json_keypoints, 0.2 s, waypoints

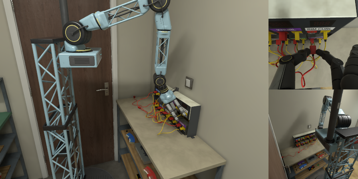R 692 -27 187, 45 6 -89, 15 -99 1, 16, tips 0 -21 175, 30 124 158, 0 18 177, -30 124 158. Base. Camera 285 -1076 737, 11 94 -34, 99 -11 2
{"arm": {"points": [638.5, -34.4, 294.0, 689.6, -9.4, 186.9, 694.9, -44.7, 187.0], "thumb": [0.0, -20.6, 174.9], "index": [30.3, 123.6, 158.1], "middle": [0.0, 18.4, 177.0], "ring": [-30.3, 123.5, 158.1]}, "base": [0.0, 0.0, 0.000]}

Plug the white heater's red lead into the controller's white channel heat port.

{"arm": {"points": [640.6, -32.5, 293.9, 693.2, -15.7, 186.8, 696.2, -36.4, 187.1], "thumb": [0.0, -4.0, 168.0], "index": [30.3, 123.0, 158.1], "middle": [0.0, -7.5, 165.1], "ring": [-30.3, 122.9, 158.2]}}
